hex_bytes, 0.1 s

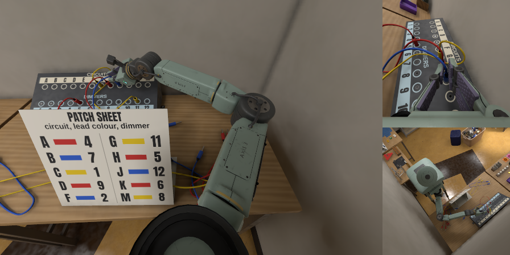R -339 315 593, -81 40 43, 21 -49 85, 9. Base. Head -2 47. Camera 1313, 0 73 68, 100 0 0

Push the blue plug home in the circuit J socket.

7CD80781F800800800EB3800800800800800
